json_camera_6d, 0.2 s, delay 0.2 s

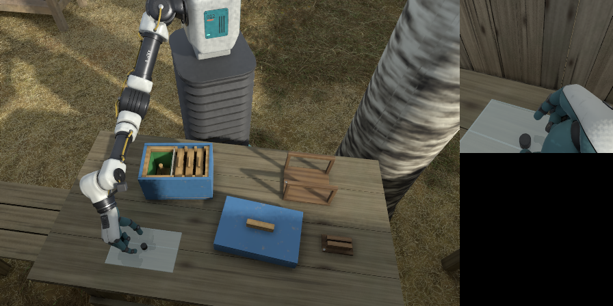R -298 281 1015, 56 56 62, -13 79 -60, 29, tips 15 16 124, 15 77 125, 6 43 74, -10 40 66, -21 39 59. Base. Camera 1037, 1 -60 -80
{"arm": {"position": [-0.298, 0.281, 1.015], "rotation": [0.822, -0.257, -0.508, -0.125, 0.789, -0.601], "gripper": 0.029, "thumb": [0.015, 0.016, 0.124], "index": [0.015, 0.077, 0.125], "middle": [0.006, 0.043, 0.074], "ring": [-0.010, 0.040, 0.066], "little": [-0.021, 0.039, 0.059]}, "base": [0.000, 0.000, 0.000]}

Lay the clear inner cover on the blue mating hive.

{"arm": {"position": [-0.294, 0.287, 1.022], "rotation": [0.816, -0.253, -0.520, -0.134, 0.792, -0.596], "gripper": 0.024, "thumb": [0.015, 0.021, 0.124], "index": [0.015, 0.072, 0.125], "middle": [0.006, 0.044, 0.074], "ring": [-0.010, 0.040, 0.066], "little": [-0.021, 0.039, 0.059]}, "base": [0.000, 0.000, 0.000]}
